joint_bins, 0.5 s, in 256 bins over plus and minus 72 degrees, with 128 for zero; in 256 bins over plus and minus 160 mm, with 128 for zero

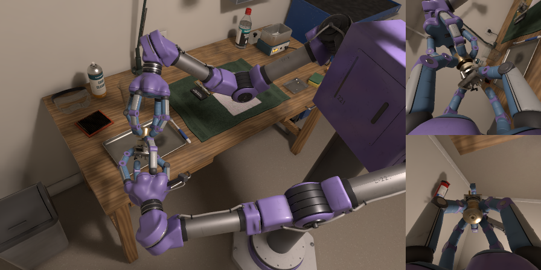R joints 39 14 87 102 -125 -75, 708 -183 300, 28 68 -68, -76 58 28, 41, tips 0 -31 178, 30 0 178, 0 29 178, -31 1 177. L joints 52 -9 30 -126 101 123, 727 -129 255, -4 -100 0, -95 4 -32, 38, tips 0 27 176, 60 0 179, -2 -30 178, -59 0 178. Camera 782 438 993, -27 -61 -75, -95 30 10

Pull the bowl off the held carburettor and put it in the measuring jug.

129 133 130 135 125 133 35 128 128 128 128 128 128 128 128 128 128 128 128 128 128 128 128 128 128 30 128 128 128 128 128 128 128 128 128 128 128 128
